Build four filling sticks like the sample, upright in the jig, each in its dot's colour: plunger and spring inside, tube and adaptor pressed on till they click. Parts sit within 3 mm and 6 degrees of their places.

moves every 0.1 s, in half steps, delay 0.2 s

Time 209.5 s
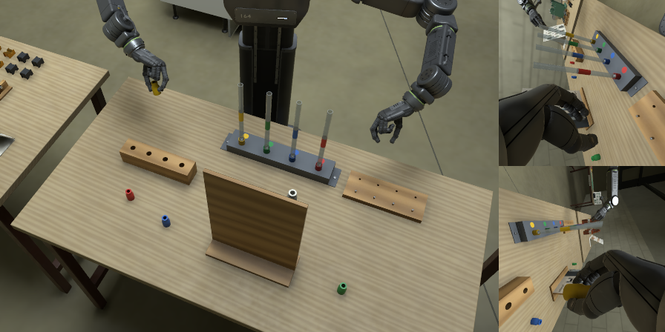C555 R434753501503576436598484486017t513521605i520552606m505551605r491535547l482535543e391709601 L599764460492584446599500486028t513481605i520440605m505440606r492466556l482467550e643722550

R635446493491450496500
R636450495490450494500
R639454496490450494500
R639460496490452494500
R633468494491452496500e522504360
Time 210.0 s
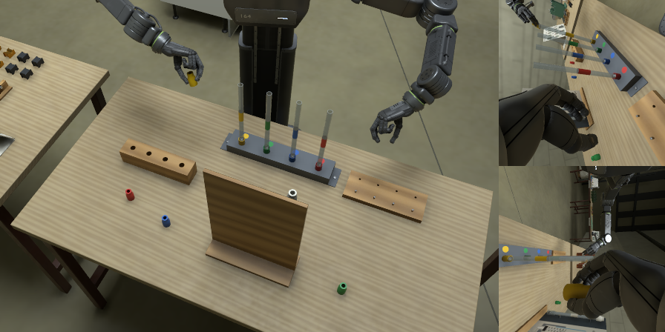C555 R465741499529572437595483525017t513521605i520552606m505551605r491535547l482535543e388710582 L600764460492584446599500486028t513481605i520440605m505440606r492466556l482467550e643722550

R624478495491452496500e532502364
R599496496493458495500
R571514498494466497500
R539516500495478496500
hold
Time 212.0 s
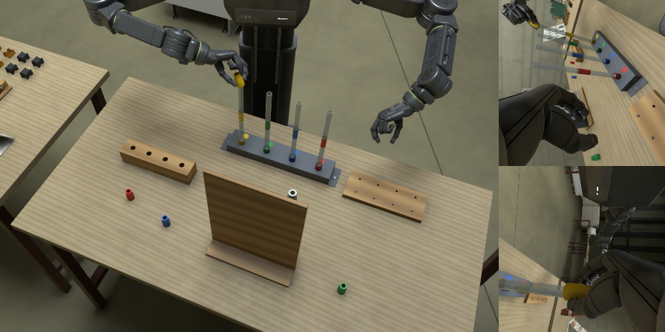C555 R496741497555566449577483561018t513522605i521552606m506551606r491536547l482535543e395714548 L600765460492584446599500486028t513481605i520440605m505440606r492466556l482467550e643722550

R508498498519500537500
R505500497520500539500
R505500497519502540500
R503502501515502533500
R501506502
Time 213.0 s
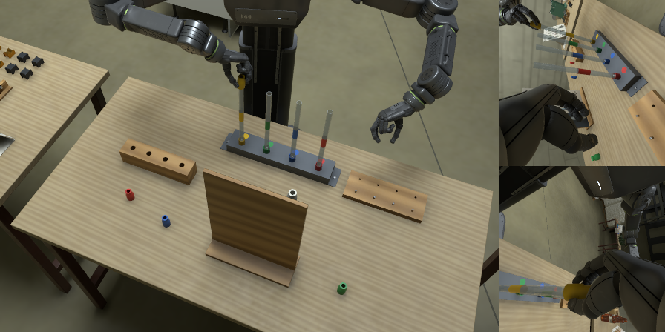C555 R497742496529588462581499559017t512522605i521552606m506551606r491536547l482535543e404704535 L600765460492584446599500486028t513481605i520440605m505440606r492466556l482467550e643722550

hold
hold
hold
R499500503501500502500t502515496i498490496m499494497r500500501
R501502502t503520493i498487495m499491496
R503506501t503521493
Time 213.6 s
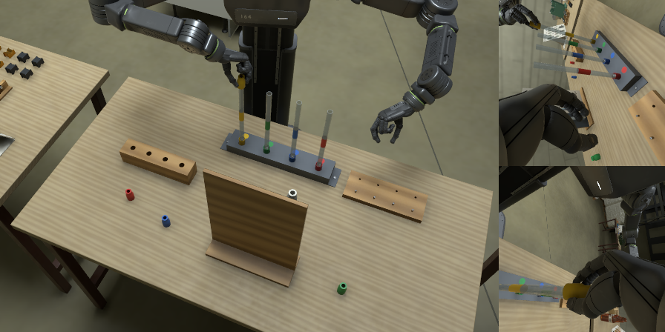C555 R497742496529588462581499559018t514522605i520552606m506552606r491536547l482535543e404704535 L600765460492584446599500486028t513481605i520440605m505440606r492466556l482467550e643722550

R501508502t503522492i498486495m500491496r500500499
R501512502t502522493i498485495
R499514503
R499516503
R498520501
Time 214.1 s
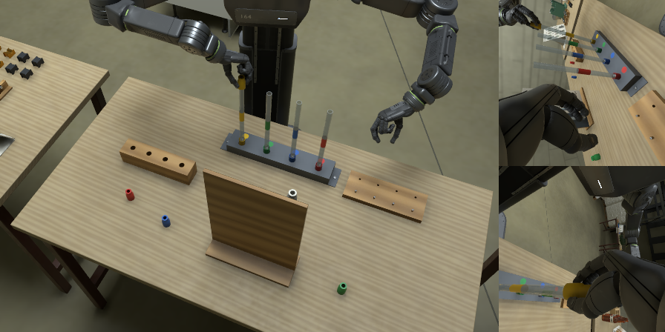C555 R497743496528588462581500559016t514523604i520552606m506550605r491536547l482535543e404704534 L600765460492584446599500486028t513481605i520440605m505440606r492466556l482467550e643722550

R498522501
R498520501
hold
Rt506523492i497488495m499493497
hold
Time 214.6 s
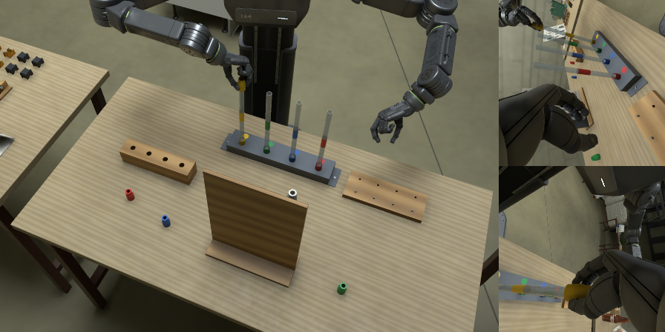C555 R498745496528588462581500559016t511522604i521550605m506550605r492536547l482535543e404705534 L600764460492584446599500486028t513481605i520440605m505440606r492466556l482467550e643722550

hold
hold
Rt506518495i499491497m500495498
Rt502506499i500497499m500498499
R498508501t500499500i500501500m500501500
Rt500499500
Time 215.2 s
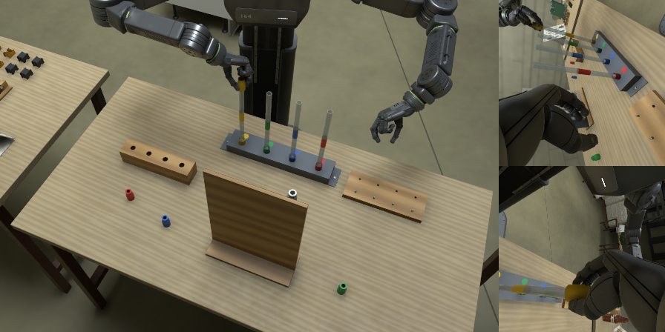C555 R498745496528588462581500559016t511521604i520550605m505549604r492536547l482535543e404705534 L600765460492584446599500486028t513481605i520440605m505440606r492466556l482467550e643722550

Rt500499500i499502500m500502500
R499496503t501498500i500502500m500503500
R498478504t501495500i500508500m500508500r500499501l500500501
R497456502t502491500i500514500m500513501r500498503l500500502
R488434495498506501500t501494500i500512500m500512501r500499505l500499503
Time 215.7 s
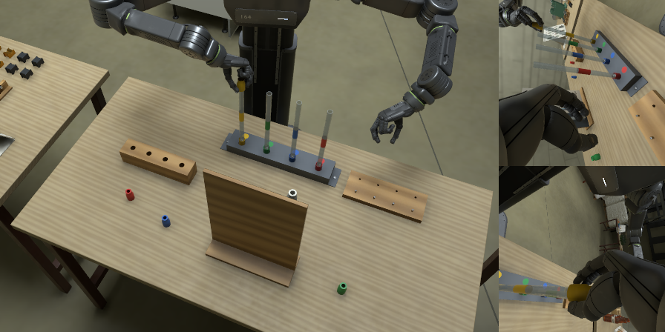C555 R497746496528588462581500559022t511518604i520553605m506552604r492536547l482535543e404705534 L600765460492584446599500486028t513481605i520440605m505440606r492466556l482467550e643722550

R472422488498514501500t501497500r500499504l501498505
R443428473498522501500t501500500l500499503
R413444458497526499500r500500502
R391472448497528499500r500500502l500500501
R381498442497530499500t500501500
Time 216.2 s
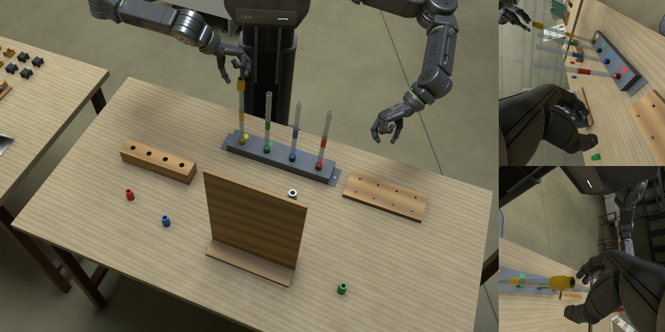C555 R492733493524588459585501553041t512512604i520566605m506565605r492534552l482533548e403701537 L600765460492584446599500486028t513481605i520440605m505440606r492466556l482467550e643722550

R382530441497530499500r500500502l500500501
R388556443498530501500r500500502l500500501
R395580447498530501500
R403592452497530502500
R409602456497530502500l501499501e486528531
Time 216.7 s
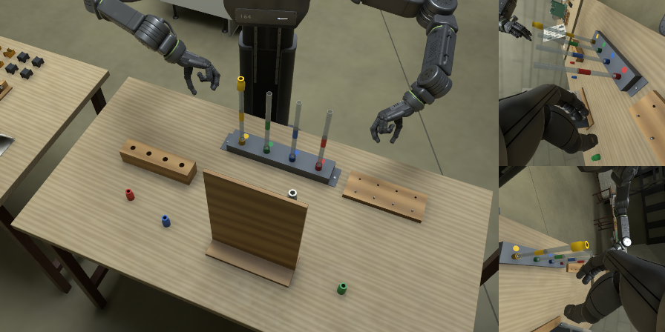C555 R469736481516587454594500534041t513512604i520566605m506566605r492534555l481533549e396704547 L600764460492584446599500486028t513481605i520440605m505440606r492466556l482467550e643722550

R414608460497530502500e490526522
R417612460497530502500
R420614461496530500500
R420614461496530500500
R417612460497532502500
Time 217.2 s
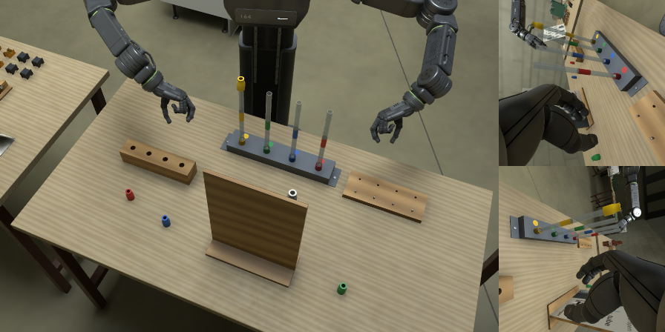C555 R452755472507587451599501516041t513513604i520566605m506566605r492534556l482532550e393710553 L600764460492584446599500486028t513481605i520440605m505440606r492466556l482467550e643722550

R416608459497532502500
R413606458497530502500
R411602455496530500500
R408600454497530502500
R405594451497530502500
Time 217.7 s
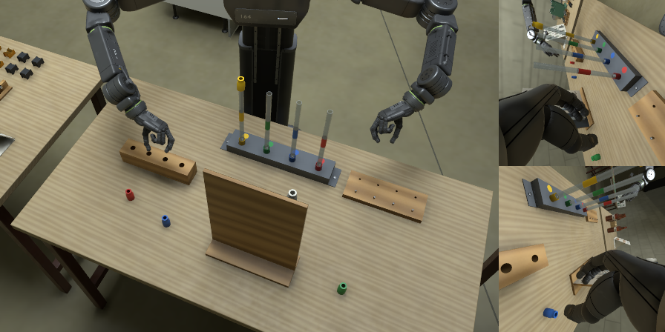C555 R435777463497586449600501495041t513513604i520566605m506566605r492534556l482532550e394717553 L600764460492584446599500486028t513481605i520440605m505440606r492466556l482467550e643722550

R405592451497530502500
R411590455496532500500
R424590461497530502500
R446582476497528502500
R469570486497522502500
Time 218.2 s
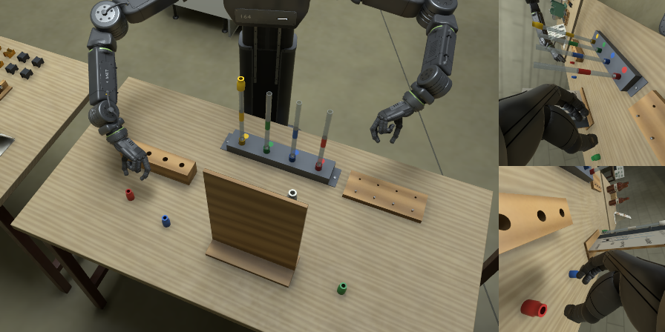C555 R416796453486585449597500474041t513513604i520566605m506566605r492534556l482532550e398727546 L600764460492584446599500486028t513481605i520440605m505440606r492466556l482467550e643722550

R485546495
hold
hold
hold
hold
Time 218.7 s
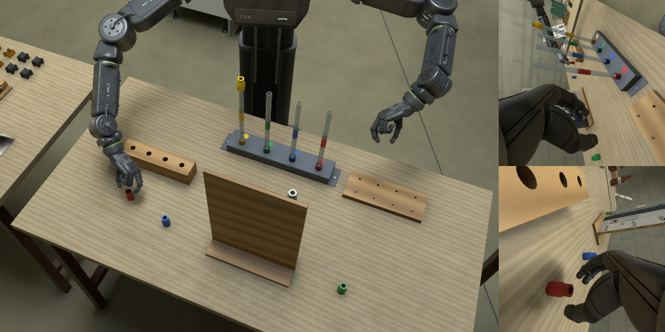C555 R408809449479584450592500461041t513513604i520566605m506566605r492534556l482532550e403736543 L600764460492584446599500486028t513481605i520440605m505440606r492466556l482467550e643722550

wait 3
R501498502
hold
hold
R503518501t500505500i500495500m500495500
R502536499
R502548499t500505500i500495500m500495500
R500546500t500504500i500495500m500495500
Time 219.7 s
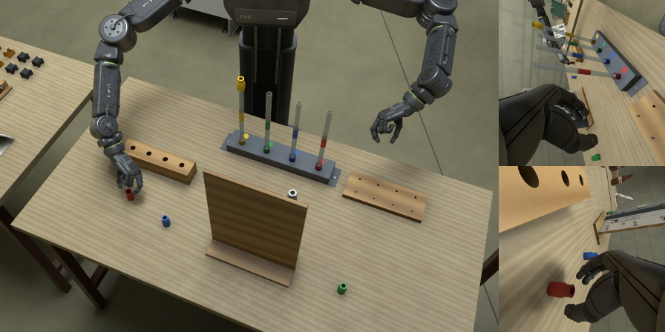C555 R408809449479584450592500461039t513513604i520565605m506565605r492534556l482532550e403736542 L600764460492584446599500486028t513481605i520440605m505440606r492466556l482467550e643722550

R501532502t500504500i500495500m500495500
Rt500504500i500495500m500495500
R499504503t500504500i500495500m500495500
Rt500504500i500495500m500495500
R499500503t500505500i500495500m500495500
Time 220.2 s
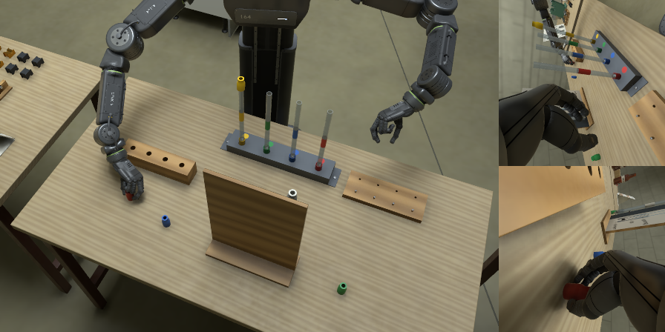C555 R408818448479584450592500461023t513521605i520556605m506556605r492534556l482532550e408742540 L600764460492584446599500486028t513481605i520440605m505440606r492466556l482467550e643722550

Rt500501500i500499500m500499500
Rt500506498i500498499m500497498r500500499l500500499
R501496502t501511497i499497498m499496497r500500497l500500498
R502480503500496500500l501500498
R509458504499490498500i499496499m500495498l501500498
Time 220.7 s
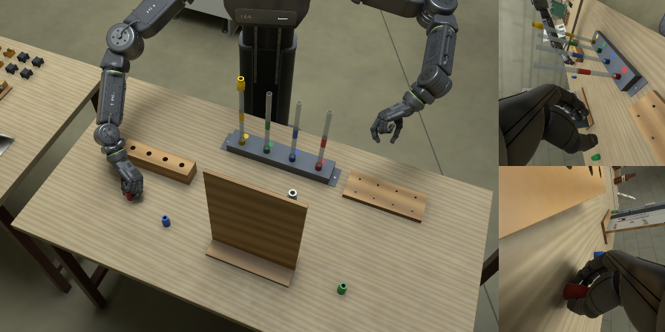C555 R408818449479584450592500461019t513521605i520553605m506554606r492534555l482532550e408742540 L600764460492584446599500486028t513481605i520440605m505440606r492466556l482467550e643722550

R530436508498482497500m500495499r500500498l501500498
R555422512497476495500i499495499r500500498
R583416516494472494500r500500498l500500498
R603416519494470494500
R619420521493470492500r500500498l500500498
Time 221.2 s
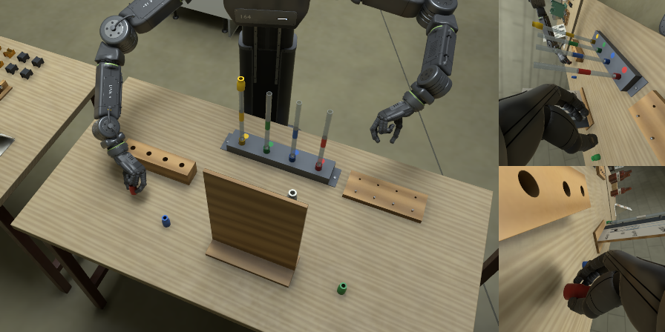C555 R414808449485584447595498470018t513523604i520553605m505553605r492533551l483532547e404737542 L599764460492584446599500486028t513481605i520440605m505440606r492466556l482467550e643722550

R624426523495468491500
R627428523495468491500
R626430522496468493500r500501498l500501499e499468487
R628430521496468493500
R629430522496468493500
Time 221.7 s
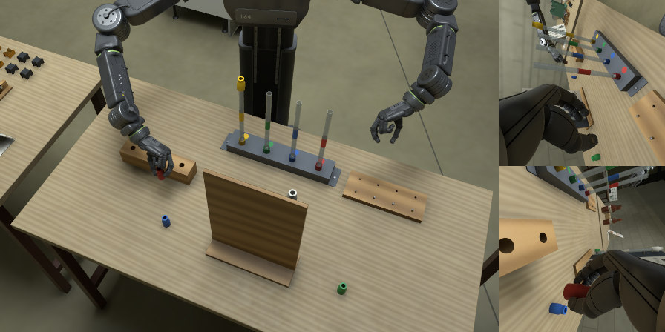C555 R436794453499582443599494489018t513523604i520553605m505553605r492533549l482533545e399729545 L600764460492584446599500486028t513481605i520440605m505440606r492466556l482467550e643722550

R629430522495468491500
R629430522493468492500
R628430521493470492500
R628430521494470494500
R626430522496470493500
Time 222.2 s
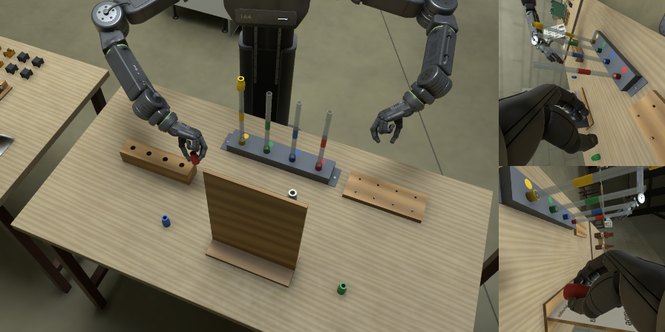C555 R462780457515580441599489511018t513523604i520553605m505553605r492534548l482534544e401724540 L600764460492584446599500486028t513481605i520440605m505440606r492466556l482467550e643722550

R626430522496468493500
R626430522496468493500
R626432522496468493500
R626432522493470492500
R626432522493470492500
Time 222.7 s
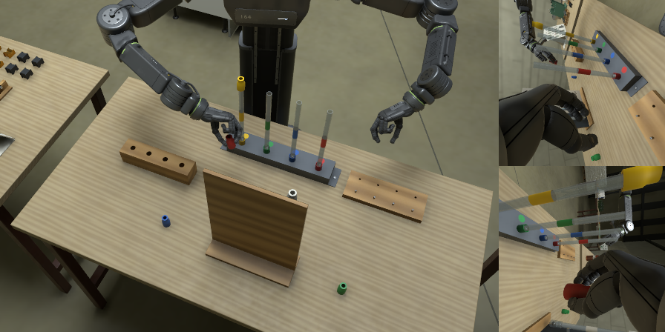C555 R489766460531577444594486532018t513523604i520553605m505553605r492534548l482534544e407720531 L600765460492584446599500486028t513481605i520440605m505440606r492466556l482467550e643722550

R626430522493470492500
R626430522496470493500
R626432522496470493500
R625432520496470493500
R626432522493468492500
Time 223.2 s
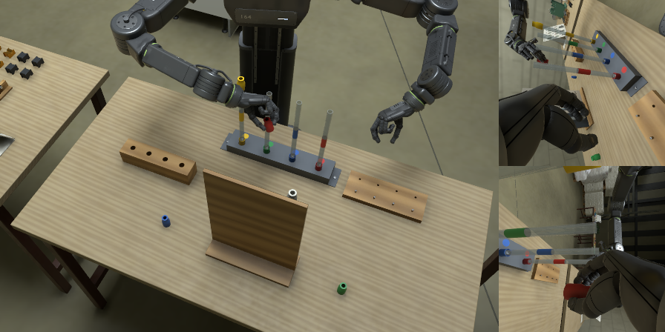C555 R518750465547573450583484554018t513523604i519553605m505553605r492534548l482534544e420716519 L600765460492584446599500486028t513481605i520440605m505440606r492466556l482467550e643722550

R624434523493470492500t500509498r499501499l500501499
R621444522493470492500
R613458520493470492500
R591484517494474494500
R565506513497480495500
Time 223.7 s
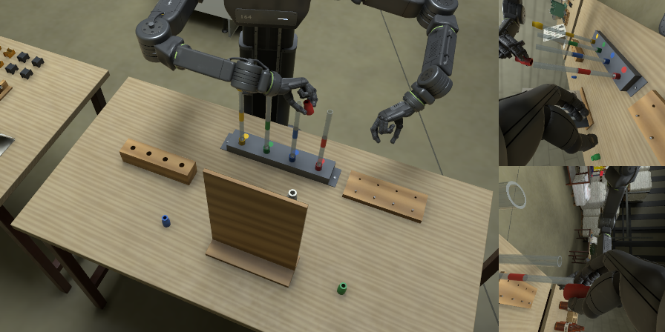C555 R545738468560569459568482571018t512523604i519553605m505553605r491535547l482534543e439713508 L600765460492584446599500486028t513481605i520440605m505440606r492466556l482467550e643722550

R535512508498488497500
hold
R500502504
hold
R498500504
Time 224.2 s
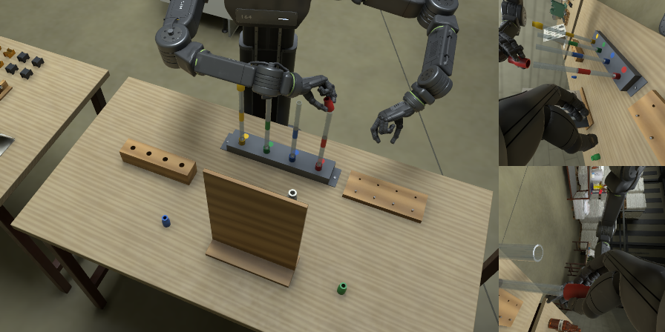C555 R556738470566567465559482579018t512523604i519553605m505553605r491535547l482535543e452716505 L600765460492584446599500486028t513481605i520440605m505440606r492466556l482467550e643722550

hold
hold
hold
R495500503
hold
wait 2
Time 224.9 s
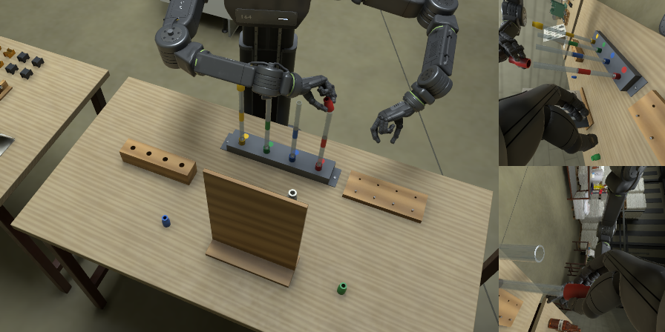C555 R556738470566566465559482579018t512523604i519553605m505553605r491535547l482535543e452716505 L600765460492584446599500486028t513481605i520440605m505440606r492466556l482467550e643722550

hold
R498500504
R498504504
R497510506
R499512505
R500510504
R504506502
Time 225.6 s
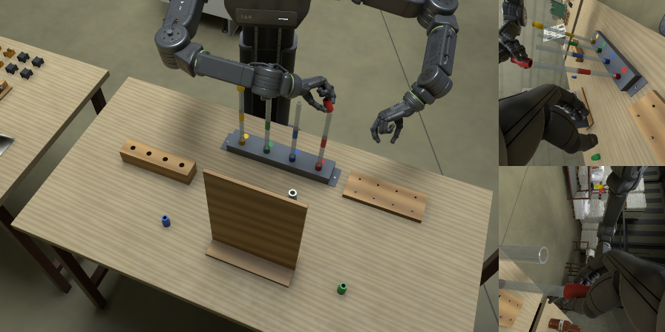C555 R556739470566566465559482579018t512523604i519553605m505553605r491535547l482535543e452717505 L600765460492584446599500486028t513481605i520440605m505440606r492466556l482467550e643722550

R505502501
R507500500
R510500501500500504500
R510498501503500517500
R510498501505500532500
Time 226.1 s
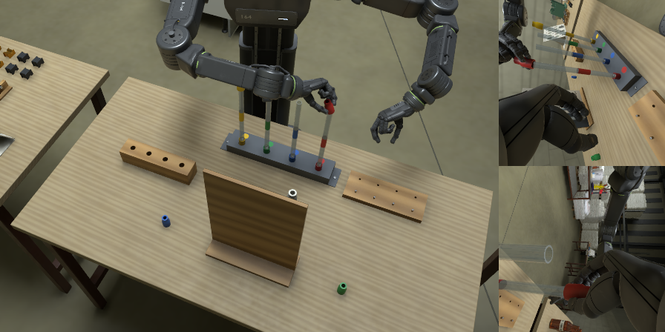C555 R557741470566566465559482579018t512523604i519553605m505553605r491535547l482535543e452717505 L600765460492584446599500486028t513481605i520440605m505440606r492466556l482467550e643722550

R508498502507500540500
R506498503507500544500
R504498502507500544500
R501500502504500539500
R499504503503500526500
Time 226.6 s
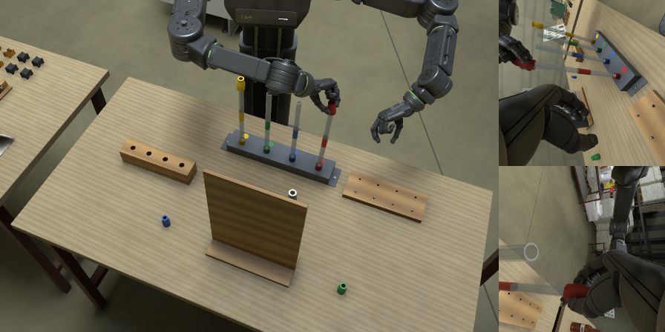C555 R559741470552579468561491579018t512523604i519553605m505553605r491535547l482535543e461709504 L600765460492584446599500486028t513481605i520440605m505440606r492466556l482467550e643722550

R498506504501500513500
hold
R497498502499500498500
R498496501499500498500
hold
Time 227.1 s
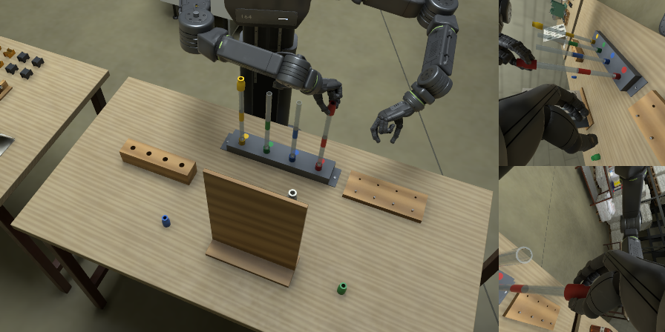C555 R558742470537588470562500579018t511523604i519553605m505553605r491535547l482535543e468703504 L600765460492584446599500486028t513481605i520440605m505440606r492466556l482467550e643722550

hold
hold
hold
Rt501513497i500494499m500492497r500501500
R498500504498500501500t502520493i499491497m500489495
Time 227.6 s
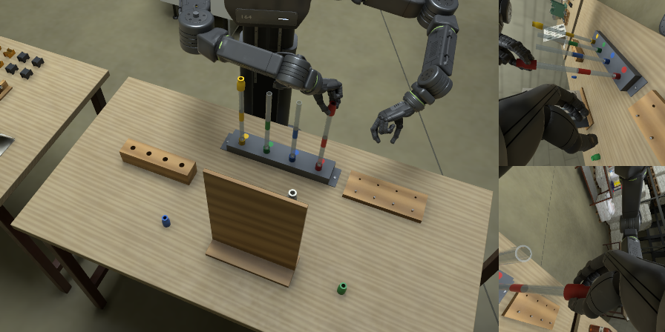C555 R559742470538588470562500579018t512523604i519553605m505553606r491535547l482535543e468703504 L600765460492584446599500486028t513481605i520440605m505440606r492466556l482467550e643722550

R498504504t502521493i499490497
R498508504t502522493i498490497m499489495
R497512502
R497516502t503521493l500501500
R497516502
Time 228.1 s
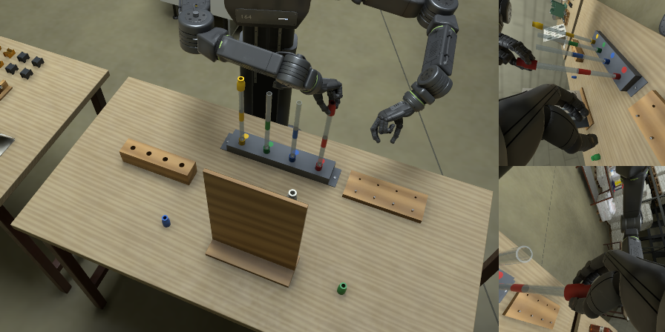C555 R558742470537588470562501578016t511524604i520552605m505552605r491536547l482535543e468703504 L600764460492584446599500486028t513481605i520440605m505440606r492466556l482467550e643722550

R497518502
R498520501
R498520501
Rt506521493
hold
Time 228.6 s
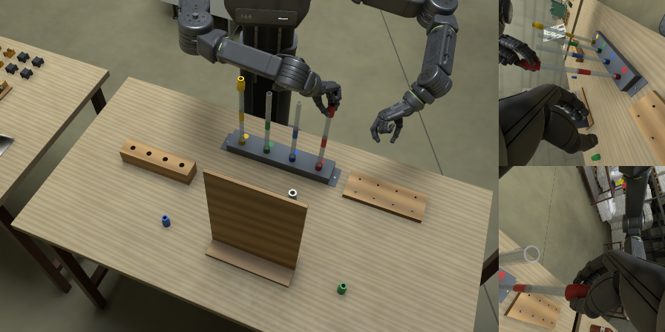C555 R558744470537588469562501579016t510524604i519552605m504552605r491536547l481535543e467704504 L600764461492584446599500486028t513481605i520440605m505440606r492466556l482467550e643722550

hold
R500510500t504515496i499493498m500492497
R500508500t501505499i500498499m500498499
Rt500499500i500501500m500501500
Rt500499500i500502500m500502500
Rt501499500i500502500m500502500
R498496504t501498500i500503500m500502500
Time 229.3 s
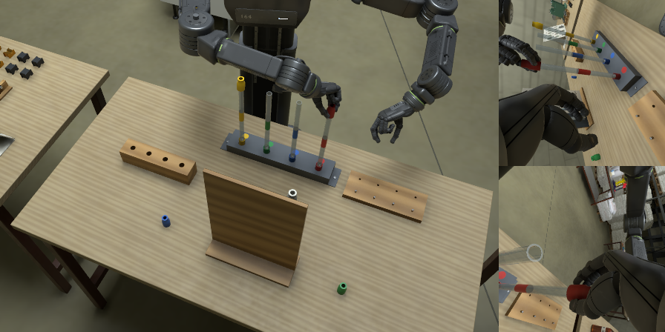C555 R558746470537588470562501579019t509522604i520553605m504553605r491536547l481535543e468705504 L600765460492584446599500486028t513481605i520440605m505440606r492466556l482467550e643722550

R497478506t501495500i500508500m500507500r500500501l500500501
R496456505498502501500t502490500i500512500m501511500l500498502
R488436500498508501500t502493500r500498505l501498505
R474426494498516501500r500499503l500499503
R442430483499526498500r500498504l501498503
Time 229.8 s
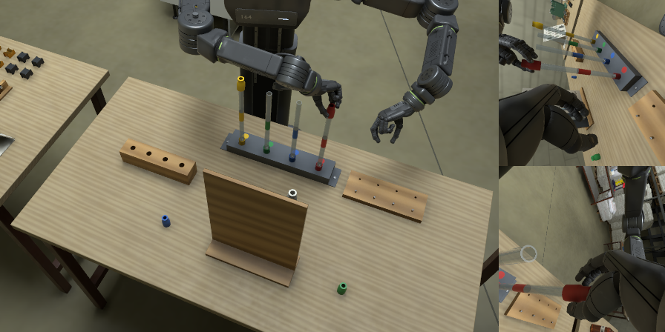C555 R558742470537588469562501578035t511515604i520563605m504563605r491536548l481534544e467703504 L600764460492584446599500486028t513481605i520440605m505440606r492466556l482467550e643722550

R411440471499532498500r500499503l501499502
R386460462499534498500l501499502
R374476458497536499500r500500502
R370492455498536501500l500500501
R370506455498536501500r500500502
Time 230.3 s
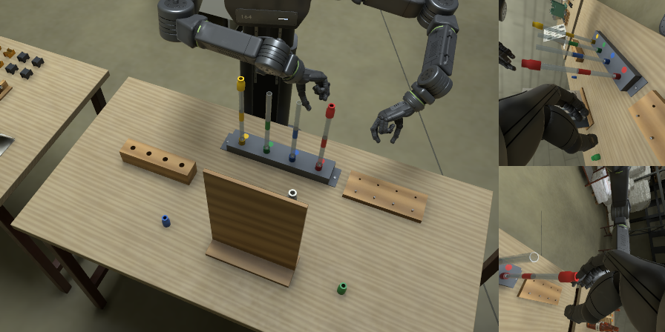C555 R544730464531587461576502565041t512512604i520566605m505566605r491533554l482532549e455695506 L600764460492584446599500486028t513481605i520440605m505440606r492466556l482467550e643722550

R373518456498536501500r500500501
R373526456497536499500
R373532456499536498500
R374538458499536498500
R375544457498536501500
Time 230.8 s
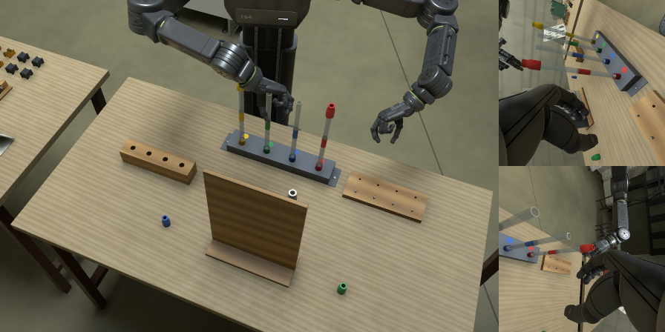C555 R517733454520586454590503543041t512512604i520566605m505566605r492533555l482532549e435694511 L600765460492584446599500486028t513481605i520440605m505440606r492466556l482467550e643722550

R376548459498536501500
R378552458498536501500
R379554459497536499500
R381556458498536501500
R382560460498536501500
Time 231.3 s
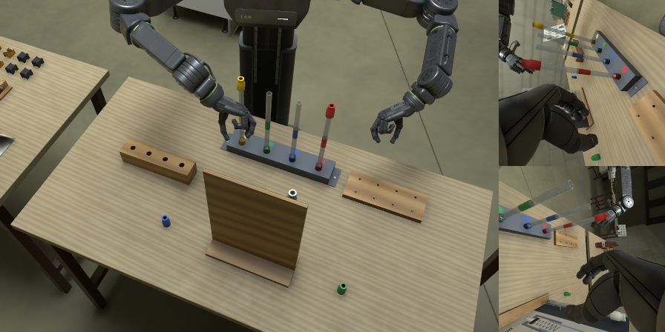C555 R494741446509586450598502521041t512512604i520566605m505566605r492533555l482532549e422698518 L600765460492584446599500486028t513481605i520440605m505440606r492466556l482467550e643722550

R384564459498536501500
R386568460497536499500
R392576461496536500500
R396582464496536500500
R402590467496536500500
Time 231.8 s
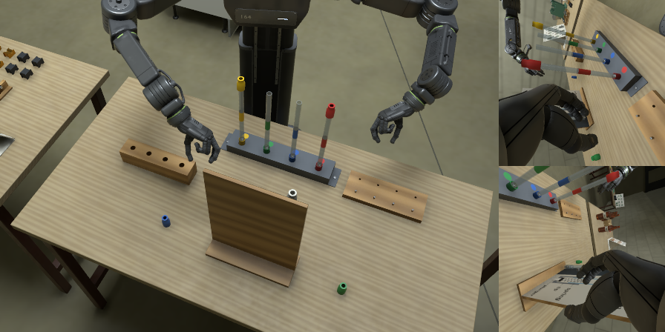C555 R468755436495585448600502494041t512512604i520566605m505566605r492533555l482532549e414704523 L600765460492584446599500486028t513481605i520440605m505440606r492466556l482467550e643722550

R410598469498536501500
R422608474498538501500
R433616476498538501500
R445624481496536500500
R453628483496536500500
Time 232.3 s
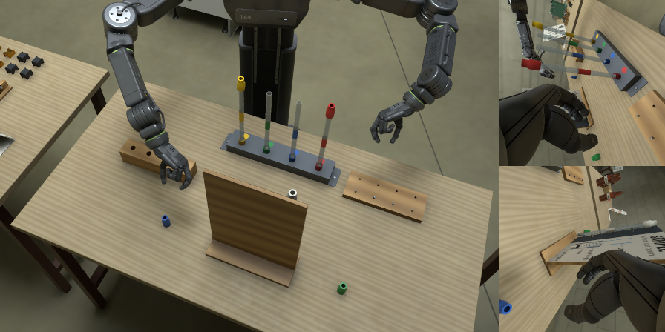C555 R449775429482585450595502468041t512512604i520566605m505566605r492533555l482532549e413713524 L600764460492584446599500486028t513481605i520440605m505440606r492466556l482467550e643722550

R462624487496536500500
R471614489497536499500
R482596492496530500500
R491574496498524501500
R497546499498516501500
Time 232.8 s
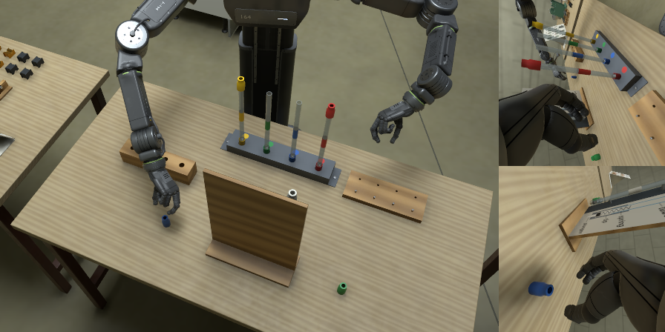C555 R440798426471584455585501447041t512512604i520566605m505566605r492533555l482532549e419725521 L600764460492584446599500486028t513481605i520440605m505440606r492466556l482467550e643722550

hold
hold
hold
hold
hold
